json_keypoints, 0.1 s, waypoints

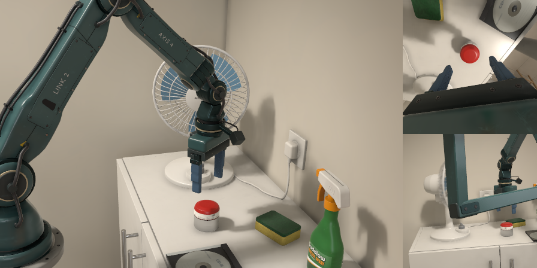R 399 -203 928, 0 0 -100, -99 11 0, 86. Camera -497 -619 1426, 84 41 -36, 45 -89 3
{"arm": {"points": [398.6, -203.9, 1047.6, 451.3, -209.2, 927.7, 346.2, -197.6, 927.6]}}

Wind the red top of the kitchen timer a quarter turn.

{"arm": {"points": [399.2, -203.4, 1080.8, 451.2, -208.9, 960.6, 346.0, -197.9, 961.1]}}
